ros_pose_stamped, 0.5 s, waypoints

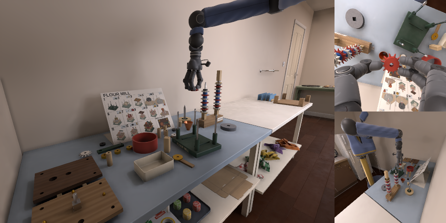R 277 -823 273, 1 1 -100, 76 65 1, 36, tips 0 -30 158, 15 29 160, -15 29 160. Base. Camera 608 9 376, -19 -95 -25, -98 20 -1
pose: {position: {x: 0.2766, y: -0.8229, z: 0.2733}, orientation: {x: 0.419, y: 0.908, z: 0.004, w: 0.002}}
gripper: {position: 0.0364}
thumb: {thumb_x: 0.0000, thumb_y: -0.0296, thumb_z: 0.1583}
index: {index_x: 0.0152, index_y: 0.0294, index_z: 0.1598}
middle: {middle_x: -0.0152, middle_y: 0.0293, middle_z: 0.1599}
base: {forward: 0.0000, left: 0.0000, turn_left: 0.000}

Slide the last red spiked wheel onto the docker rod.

pose: {position: {x: 0.1524, y: -0.9555, z: 0.3665}, orientation: {x: 0.592, y: 0.806, z: 0.001, w: 0.000}}
gripper: {position: 0.0215}
thumb: {thumb_x: 0.0000, thumb_y: -0.0278, thumb_z: 0.1573}
index: {index_x: 0.0152, index_y: 0.0279, index_z: 0.1594}
middle: {middle_x: -0.0152, middle_y: 0.0278, middle_z: 0.1588}
base: {forward: 0.0000, left: -0.0001, turn_left: 0.000}
